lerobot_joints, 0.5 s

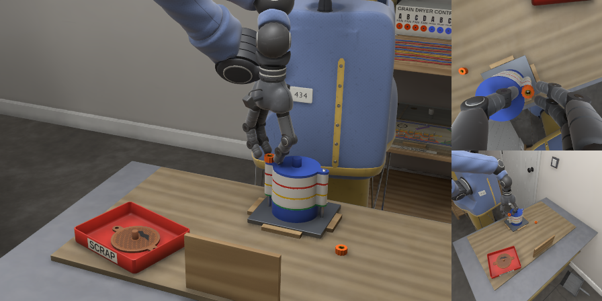R joints 144 29 -117 129 -63 36 -43, 543 -88 172, 1 -1 -100, -64 -77 0, 31, tips 0 -28 177, 15 26 178, -15 26 178. Torso joints 449. Base. Camera 2094 104 874, -90 -17 -41, -18 98 -1
{"j1.pos": 143.5, "j2.pos": 29.4, "j3.pos": -116.8, "j4.pos": 129.1, "j5.pos": -62.8, "j6.pos": 36.1, "j7.pos": -42.8, "grip.pos": 20, "thumb_x.pos": 0.0, "thumb_y.pos": -27.5, "thumb_z.pos": 177.0, "index_x.pos": 15.2, "index_y.pos": 26.0, "index_z.pos": 177.9, "middle_x.pos": -15.2, "middle_y.pos": 25.9, "middle_z.pos": 177.8, "t1.pos": 448.8, "forward.pos": 0.0, "left.pos": 0.0, "turn_left.pos": 0.0}

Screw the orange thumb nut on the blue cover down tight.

{"j1.pos": 143.6, "j2.pos": 29.5, "j3.pos": -117.2, "j4.pos": 129.2, "j5.pos": -62.2, "j6.pos": 35.9, "j7.pos": -55.7, "grip.pos": 20, "thumb_x.pos": 0.0, "thumb_y.pos": -27.6, "thumb_z.pos": 177.0, "index_x.pos": 15.2, "index_y.pos": 26.5, "index_z.pos": 177.9, "middle_x.pos": -15.2, "middle_y.pos": 26.2, "middle_z.pos": 177.5, "t1.pos": 448.7, "forward.pos": 0.0, "left.pos": 0.0, "turn_left.pos": 0.0}
